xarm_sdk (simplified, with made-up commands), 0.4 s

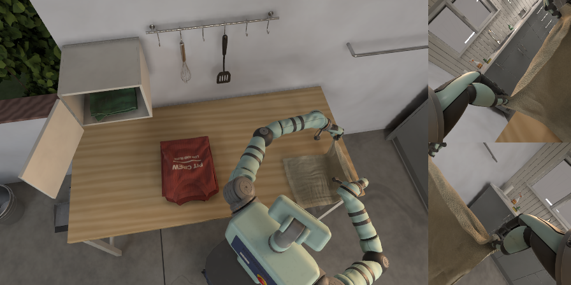R 576 -54 998, 28 -6 -96, 94 -20 28, 0, tips 13 35 103, 19 45 105, 7 44 104. L 693 182 998, 20 -20 -96, -68 68 -28, 0, tips 14 -37 105, 19 -45 106, 3 -40 105. Base. Camera -251 11 2335, 29 36 -89, 78 -63 0
right.set_servo_cartesian([576.2, -54.1, 998.1, 163.6, 0.2, 78.2])
right.set_gripper_position(0)
right.move_thumb(12.8, 34.9, 103.3)
right.move_index(19.1, 44.7, 105.0)
right.move_middle(6.9, 44.2, 104.5)
left.set_servo_cartesian([693.3, 181.7, 998.2, -163.5, 0.2, -134.8])
left.set_gripper_position(0)
left.move_thumb(13.7, -36.9, 105.0)
left.move_index(18.8, -44.6, 106.2)
left.move_middle(2.8, -40.3, 105.1)
base.move(0.0, 0.0, 0.0)

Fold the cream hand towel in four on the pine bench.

right.set_servo_cartesian([562.7, -52.5, 989.3, 163.5, 0.1, 78.2])
right.move_thumb(17.8, 66.2, 84.3)
right.move_index(15.4, 22.3, 92.1)
right.move_middle(4.4, 33.9, 98.4)
left.set_servo_cartesian([680.8, 184.2, 989.0, -163.4, 0.1, -134.9])
left.move_thumb(14.8, -56.5, 96.8)
left.move_index(16.0, -27.6, 99.3)
left.move_middle(3.5, -34.6, 102.0)
base.move(0.1, -0.1, 0.0)
